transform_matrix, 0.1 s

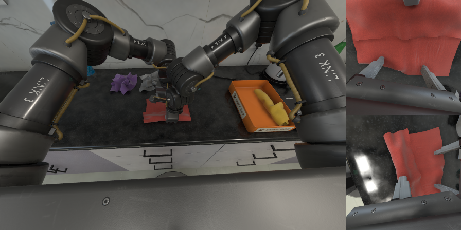R 437 6 39, 24 22 -95, 97 -3 24, 0. L 562 -1 14, 0 -1 -100, 20 98 -1, 99. Base. Head -3 56. Camera 120 -4 521, 56 -3 -83, -5 -100 0
right matrix: -0.020 0.970 0.241 0.437 0.975 -0.034 0.220 0.006 0.222 0.240 -0.945 0.039; gripper: 0.000
left matrix: -0.980 0.199 -0.002 0.562 0.199 0.980 -0.006 -0.001 0.001 -0.006 -1.000 0.014; gripper: 0.099
base: 0.000 0.000 0.000
head: -0.054 0.979

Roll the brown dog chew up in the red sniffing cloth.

right matrix: -0.020 0.971 0.240 0.432 0.975 -0.034 0.219 0.006 0.221 0.238 -0.946 0.036
left matrix: -0.980 0.199 -0.004 0.562 0.199 0.980 -0.005 0.000 0.003 -0.006 -1.000 0.012
